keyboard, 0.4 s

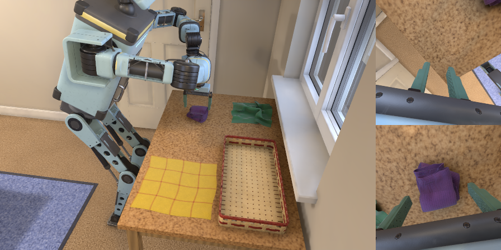R 64 746 1250, 1 100 0, -98 1 21, 110. L 39 690 1475, 1 100 -1, -85 1 -53, 34. Base. Camera 1561, 1 57 82, 100 -2 0

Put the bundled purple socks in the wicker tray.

R> f43 s1
